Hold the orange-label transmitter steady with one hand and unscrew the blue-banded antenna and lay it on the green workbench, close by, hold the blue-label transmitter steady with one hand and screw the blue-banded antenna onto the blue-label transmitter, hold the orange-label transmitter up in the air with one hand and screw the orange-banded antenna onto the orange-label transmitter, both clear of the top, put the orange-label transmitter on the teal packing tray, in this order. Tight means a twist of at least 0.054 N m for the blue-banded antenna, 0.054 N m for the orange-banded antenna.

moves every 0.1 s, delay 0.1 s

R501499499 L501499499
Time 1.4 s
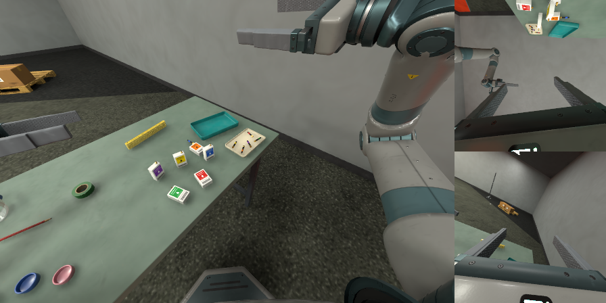C546 R517509356430507571567469568128e611571329 L419547317581507558442526578128e346608227

R501497499 L501497499
R501491499e500493500 L501490499e500491501
R501482498e500484500 L501481499e500482500
R501472498e500475500 L501472498e499473501
R502465498e499468501 L501466498e497467502
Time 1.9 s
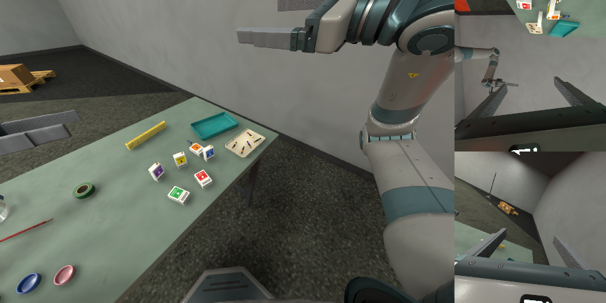C546 R517509356430507572567469568128e611570329 L419547317581507558443526578128e346608227

R501465499e499468501 L501465498e497466502
R501467499e499470501 L501467499e498467501
R501470499e500472500 L501469499e499469501
R501471498e500473500 L501471499e500471501
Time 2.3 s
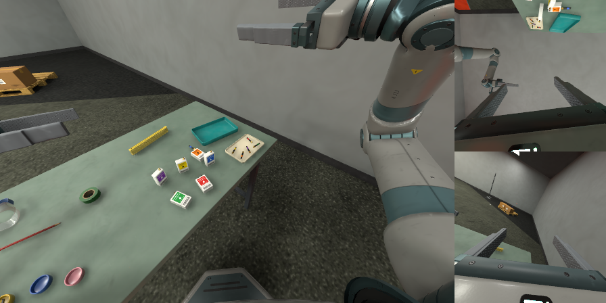C546 R517507356430507572567469568128e611569330 L419546317581507558442526578128e346607228

R501473498e500476499 L501473499e501474500
R501479498e501481498 L501479499e504479498
hold
hold
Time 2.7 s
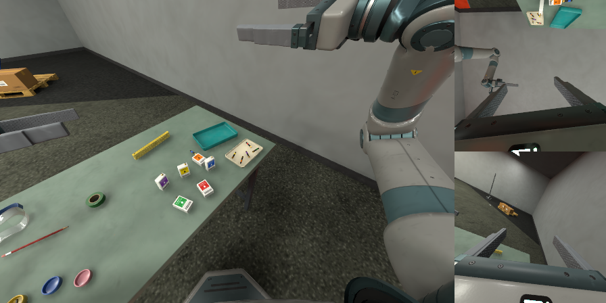C546 R517508356430507571566469568128e611570330 L419546317581507558443526578128e346607228

hold
hold
R499502502499500500500
R496508506498500499493
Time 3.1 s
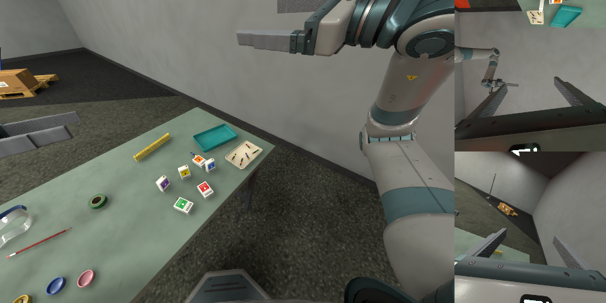C546 R517509356430507571566469568128e611571329 L419548317581507558443526578128e347609227

R491520513495500497500
R485531521492500495494
R479543527489500494500
R474551530488500493495
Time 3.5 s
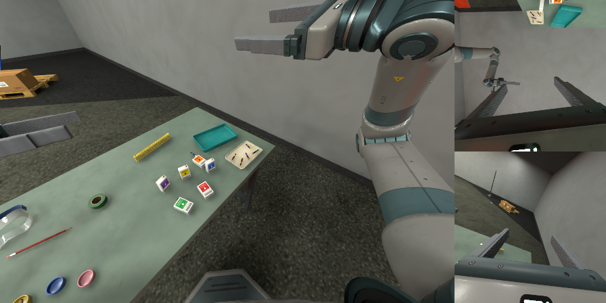C545 R514515360431512571566470569115e609573330 L419547317581507558442526578128e346608227

R471556528487500492500
R469560523486500492494
R469562515486500491500
R470565508485500491494
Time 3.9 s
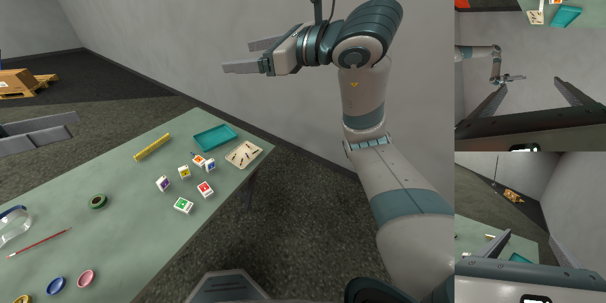C546 R505532369432528568563475573104e603579332 L419548317581507558442526578128e347608227

R472567500485501491500
R473568495485501491494
R474569491485501491500
R475569491484501491494
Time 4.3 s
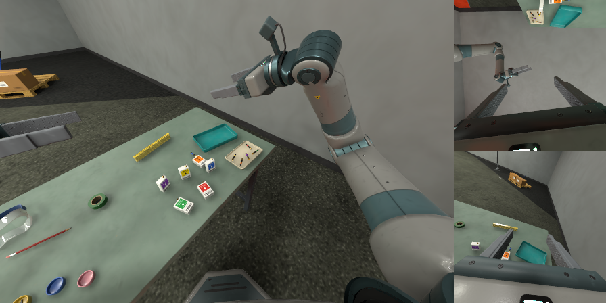C546 R495553371436545562562481577092e596585333 L419548317581507558442526578128e347608227

R475569493484501490500
R474569497484502490494
R473568501485502490500
R473568505485502490495
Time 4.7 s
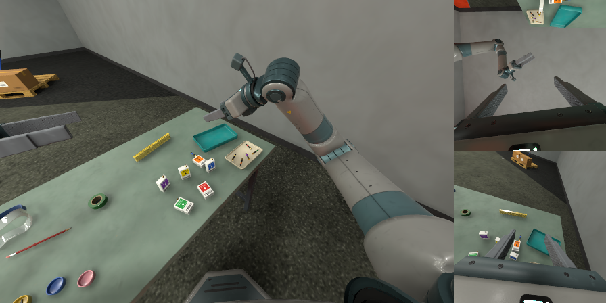C546 R487575370442561554561489578080e588592333 L419548317581507558442526578128e347608227

R474567506486502490500
R476567507487502490500
R479568506488502492500
R482568506490501493495e478527491
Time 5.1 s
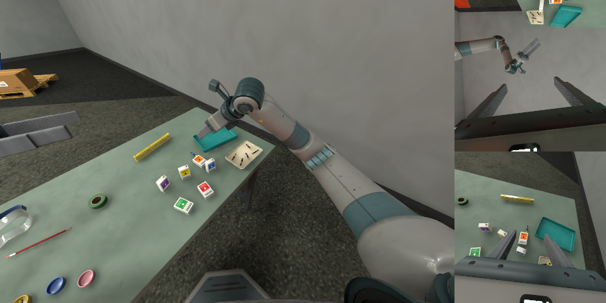C546 R478597372451575544562495578075e578597333 L419548317581507558442526578128e347608227

R485569504492501494500e483529488
R487569503494501495500
R490566503495501496500
R492558502496501497500 L502499498
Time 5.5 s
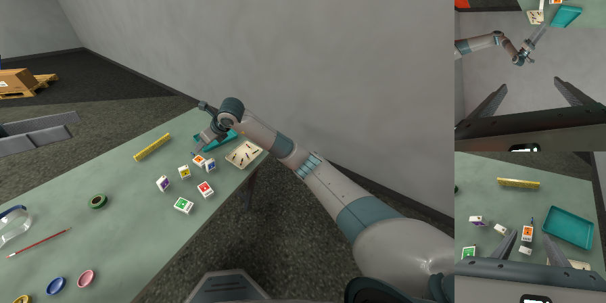C546 R472620374457583536563498578070e572606330 L419547317581507558442526578128e347608227

R494545501497501498500
R496531500498501498500
R498517500
hold
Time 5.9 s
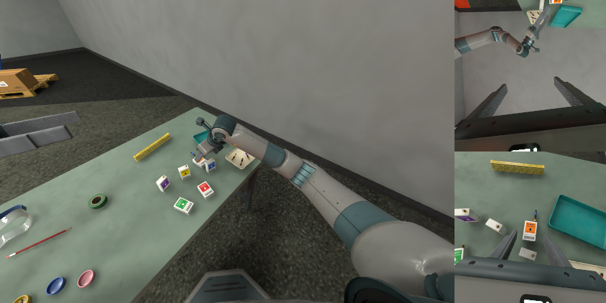C546 R470636375460586533563500577070e570612327 L419547316581507558442526578128e347608227

hold
hold
hold
hold
hold
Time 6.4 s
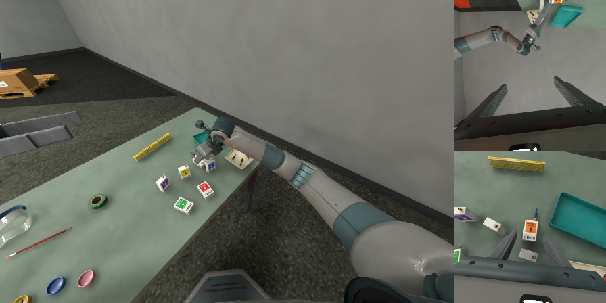C546 R469638375461586533564499577070e570613326 L419547317581507558443526578128e347608227

R502498499
R502497498
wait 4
R500502500
R499505502
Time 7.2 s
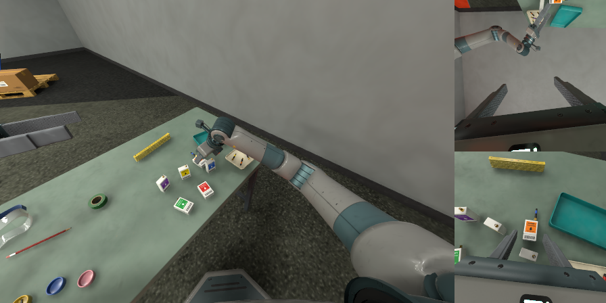C546 R470638375461586533564499577070e570612326 L419547317581507558443526578128e347608227

R496513504
R493519507
R490524508
R489526509500500501500
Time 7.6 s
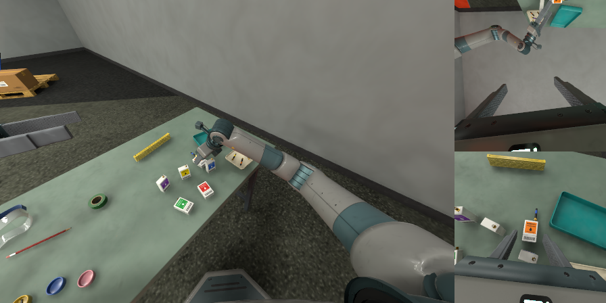C546 R468641376461586533564499577070e569614326 L419547317581507558443526578128e347608227

R490524509
R493520507
R495513504
R497507502
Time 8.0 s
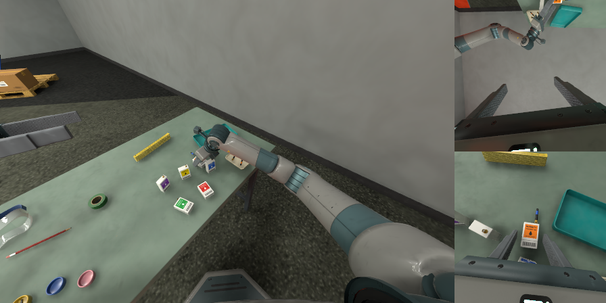C546 R465649379461586532564500577070e566616324 L419547317581507558442526578128e347608227

hold
R500501500
hold
R501499499500500500460
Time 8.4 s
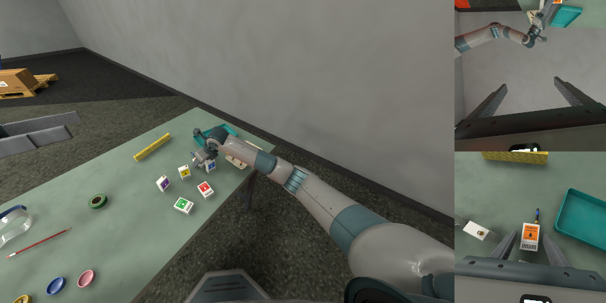C546 R464651380460586533564500577070e565617324 L419547316581507558443526578128e347608227

R501499499500500500460
R501498499500500500460
R501498499500500500490
R501498499500500500490
R501499499500500500490
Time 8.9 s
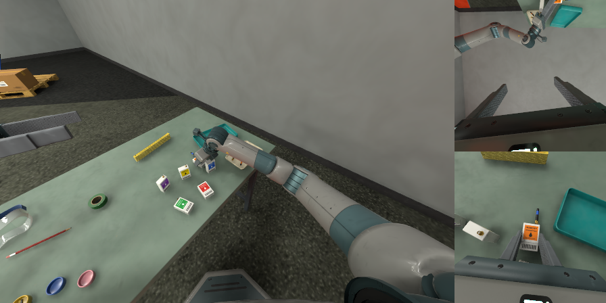C546 R464652380461586532564500577044e565617324 L419547317581507558443526578128e347608227

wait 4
R501495499 L503501503503501503495
R501491499 L505505508506502507482
R501481499500499501500 L509511518513505515500
R502472499500498501500 L514518527520509522487
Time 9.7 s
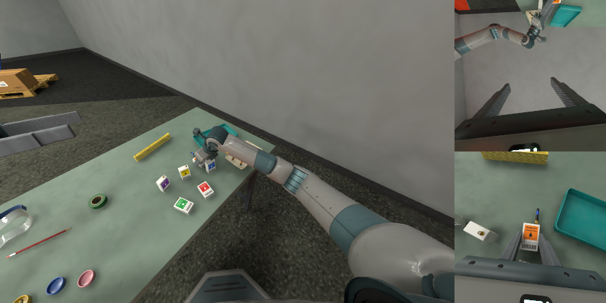C546 R464651380461586532564500577044e565616324 L419548318582508557443523579110e347608228

R504459498499497502500 L521525535527512528500
R505449498498495503500 L528530538533515532487
R507442496497492504500e507477514 L535533537536518534500
R510442494497488506500 L539534534538520535487
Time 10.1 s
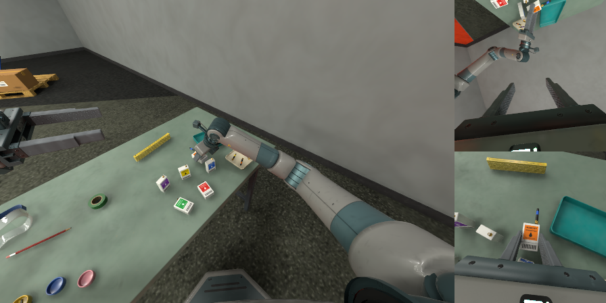C546 R465640379458586531561502579044e566611327 L425555328585516551451486586084e346605239

R514449491496484509500 L541534533538522534500
R517460490496480512500 L541534533539523533487
R521473487495475515500 L540534534539525531500
R524483486495472518500 L538534536539526530487
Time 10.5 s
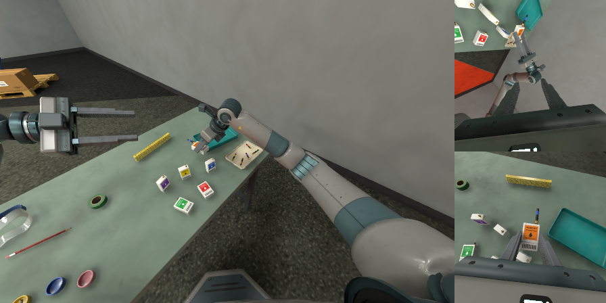C546 R468624377447583520548509587044e572605330 L437566339587529540485439577058e350606258

R526488485495471521500 L536534538538528528500
R527489485495471523500 L535534538538530526488
R528489485496472524500 L533536537538531524500
R528489485497473525500e509517487 L533539536536531522493
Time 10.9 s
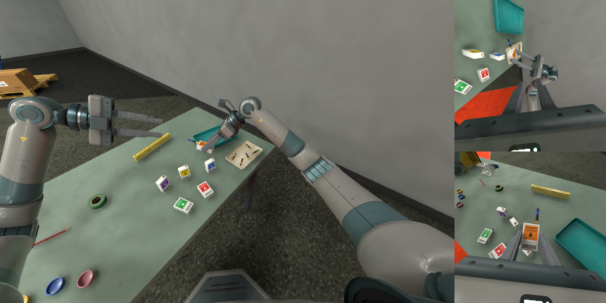C546 R475619373429570496516521596044e582608326 L448577351587541528527414543033e361608278

R526489486498476524500 L532542533533530519500
R524490487499479522500 L531544529529527516500
R519492490499484518500 L529541523522521512500
R514494492500489513500 L527535516516514509500
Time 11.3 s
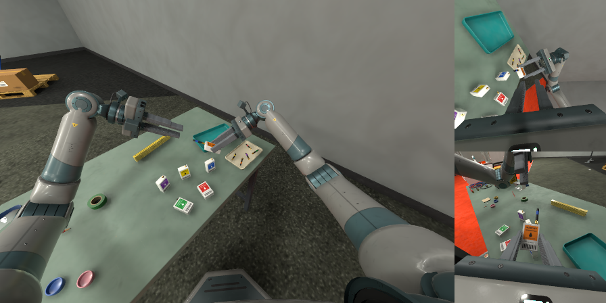C546 R483616368418550473483524596044e585613322 L458591362584551516553415496026e373610292

R508496495500493507500 L521524510509508505500
L515515505
L509507502502501501500e510506504
hold
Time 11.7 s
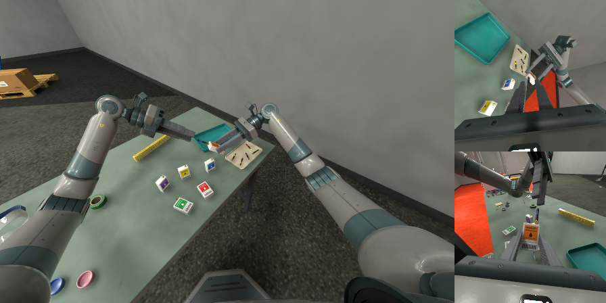C546 R487615367416540464471521593044e585615321 L465600366582556513557421478026e379612296

hold
hold
hold
hold
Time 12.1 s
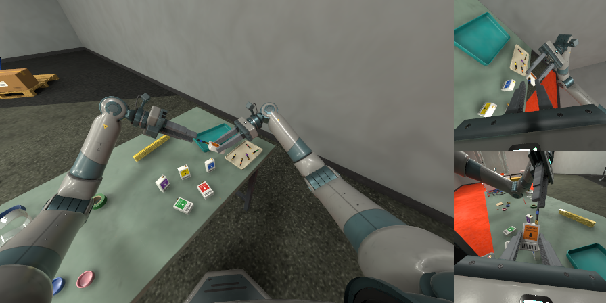C546 R487615367416540464470521593044e585615321 L466601367582556513557421477026e380613296

hold
R500499498 L500499498
L500498498
hold
hold
R500499499
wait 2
L502500499501500500500
L504502499502501500496
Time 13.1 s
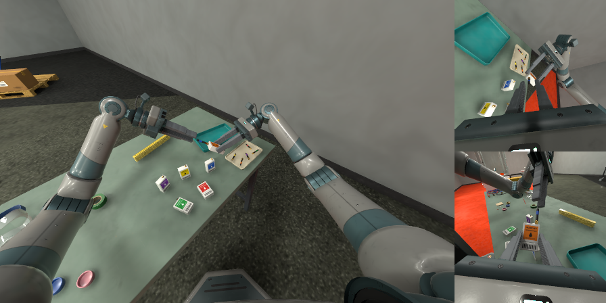C546 R487615367416540464470521593044e584615321 L466601366582556513557421477026e380613296

L509506499503501500500
L514510500503501501494
L521515502
L525517503502501500500
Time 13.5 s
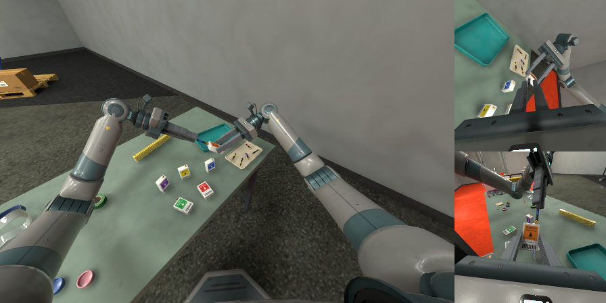C546 R487615367416540464470521593044e584615321 L468603367582556514557422475016e381614296

L526517503
L524515502
L517510502
L511506501
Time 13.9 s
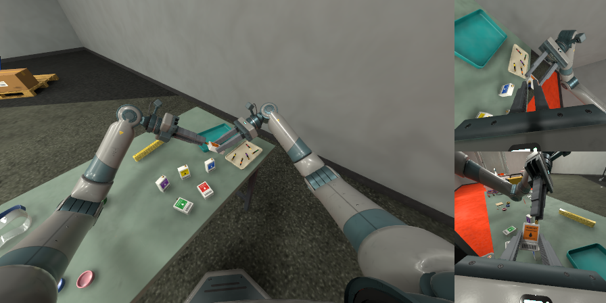C546 R487615367416540464470521593044e584615321 L476608368582555514557422473016e386617297

L505503500
L503501499500500500484
hold
hold
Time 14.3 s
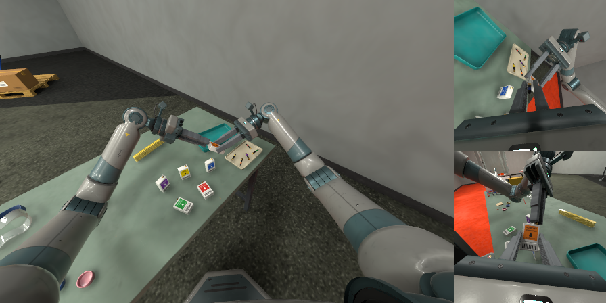C546 R487615367416540464470521593044e584615321 L479610368582555514557422473011e388618297

hold
L501498498497498499500
L501498498481487497500
L501499499462474493500e505503501
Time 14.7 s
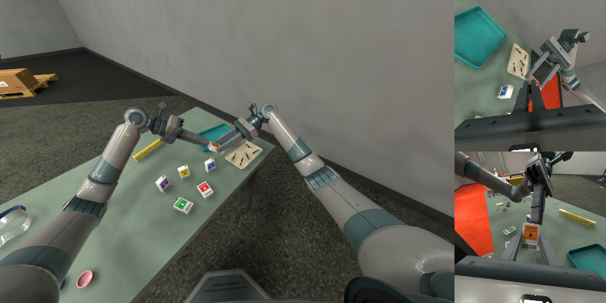C546 R487615367416540464470521593044e584615321 L479610368582556514557422475008e388618297

L501499499447464491500
L501499499440460489500
L501498498437458489500e507504501
L501498498437457488500
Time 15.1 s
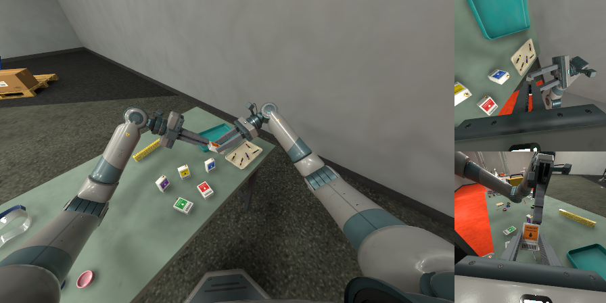C546 R487615367416540464470521593044e584615321 L479610368582556514547422541008e388619297

L501498498437457488500
L501498499437457488500
L501498499436457488500e507504501
L501498499436457488500
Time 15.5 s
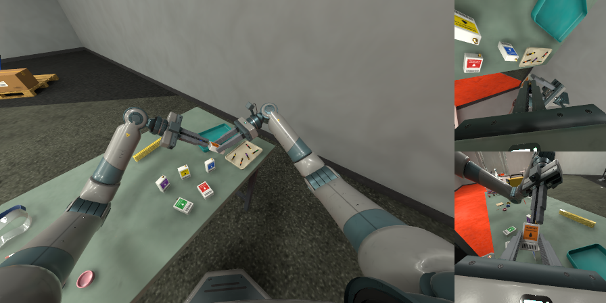C546 R487615367416540464470521593044e584615321 L479610368582556514505469595008e390620297

L501499499436457488500
L501498498437457488500
L501498499437457488500e508505501
L501498499437457489500
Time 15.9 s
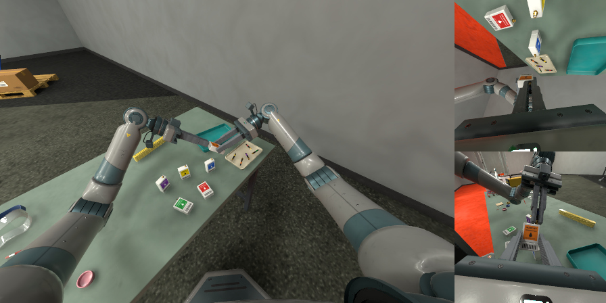C546 R487615367416540464470521593044e584615321 L478610368582556514460538584008e391621297

L501498499436457488500
L501498499436457488500e509505501
L501499499436457488500
L501498499437457489500
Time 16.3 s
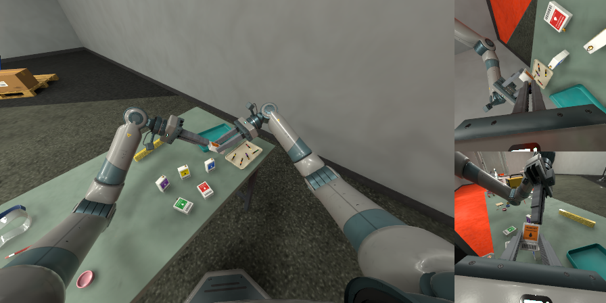C546 R487615367416540464470521593044e584615321 L479610368582556514443581515008e393622297

L501499499437457489500e510505501
L501499499437457489500
L501499499436457488500
L501499499436457488500e511505501
